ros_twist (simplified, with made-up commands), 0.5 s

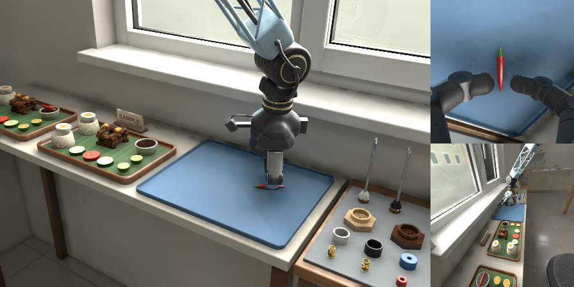R 727 -434 835, 11 6 -99, 89 43 13, 18, tips 0 -22 157, 30 123 159, 0 20 161, -30 122 159. Camera -68 -688 1336, 80 39 -45, 45 -89 2

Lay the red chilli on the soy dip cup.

twist: {linear: {x: 0.002, y: 0.000, z: -0.029}, angular: {x: -0.02, y: 0.01, z: 0.05}}
gripper: {position: 0.010}
thumb: {thumb_x: 0.000, thumb_y: 0.010, thumb_z: 0.000}
index: {index_x: 0.000, index_y: 0.000, index_z: 0.000}
middle: {middle_x: 0.000, middle_y: -0.011, middle_z: -0.002}
ring: {ring_x: 0.000, ring_y: 0.000, ring_z: 0.002}
